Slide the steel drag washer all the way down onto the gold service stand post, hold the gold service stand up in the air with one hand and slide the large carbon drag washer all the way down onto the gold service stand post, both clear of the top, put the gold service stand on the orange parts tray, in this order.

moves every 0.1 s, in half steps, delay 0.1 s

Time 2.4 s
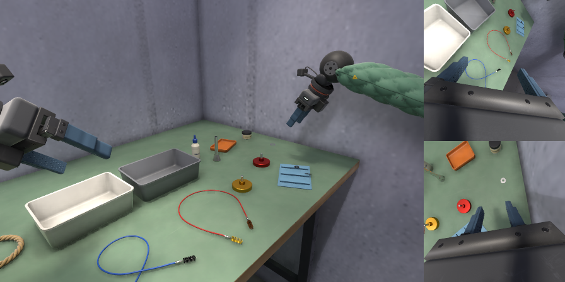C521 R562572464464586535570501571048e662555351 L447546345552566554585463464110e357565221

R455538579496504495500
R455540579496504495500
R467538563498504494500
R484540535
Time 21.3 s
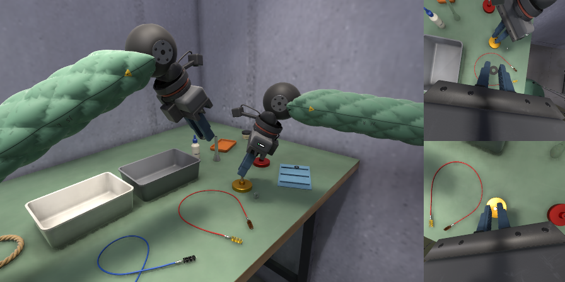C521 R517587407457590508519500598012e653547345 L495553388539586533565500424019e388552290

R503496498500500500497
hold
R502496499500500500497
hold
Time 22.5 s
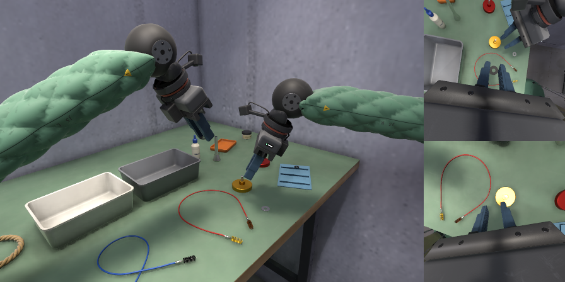C521 R522584394459591511526500597028e661547341 L495553388539586533565500424019e388552290

R533502425498510497500
R525510446499508498500
R514516469
R505514486
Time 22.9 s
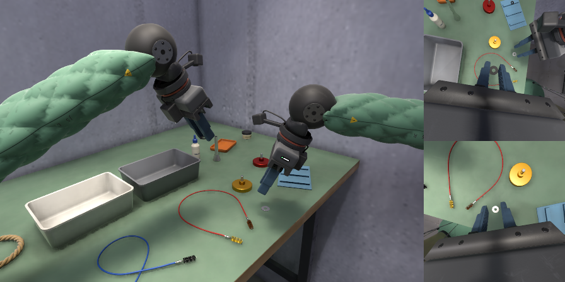C521 R527587383461591513531500595028e668549336 L495553388539586533565500424019e388552291

R501508494
R502502499 L500498497
R502500499
hold
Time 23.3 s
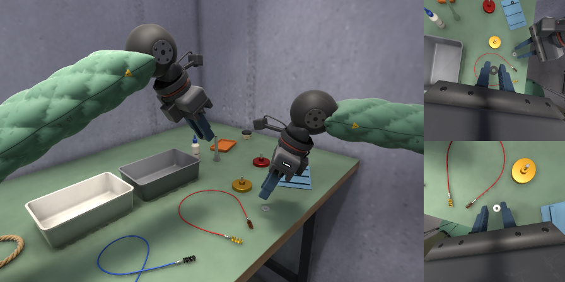C521 R527588383461591513531500595028e668550336 L495553388539586533565500424019e388552290

hold
L502496499
hold
R502500499499500496500
R502508499495500484500
R499516498491500472500
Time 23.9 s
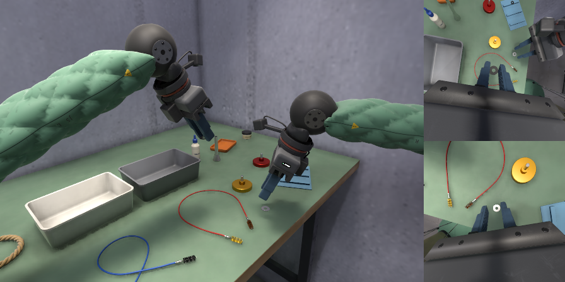C521 R527589383466593511531500595028e666549337 L495553388539586533565500424019e388552290

R499522498489500466500
R500520500488500464500
R503520500488500464500
R503518498490500467500
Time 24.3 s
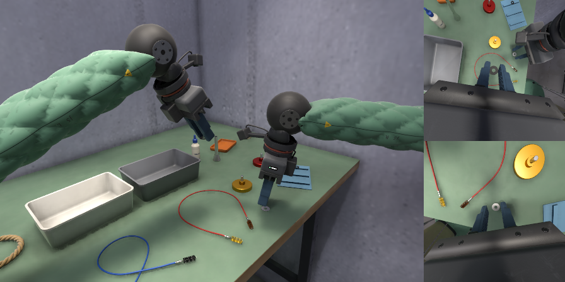C521 R527594383490599503531500595028e654546346 L495553388539586533565500424019e388552291

R502518496493500478500
R502518499
R504516499
R503510498
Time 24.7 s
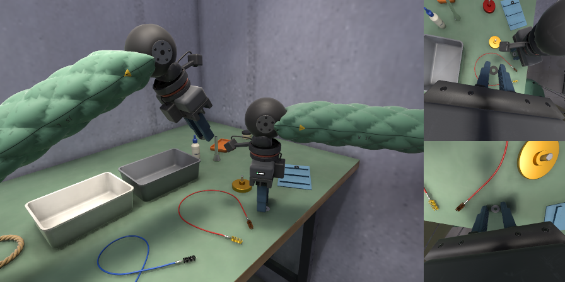C521 R527598383500600500531500595028e649545348 L495553388539586533565500424019e388552291

L503496498
hold
L502498499
hold
R500502497500500500490
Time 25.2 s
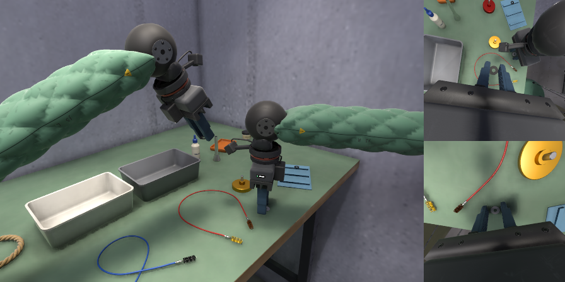C521 R527599383500600500531500595028e648546348 L495553388539586533565500424019e388552291

hold
hold
R502502499
R502502499500500500490
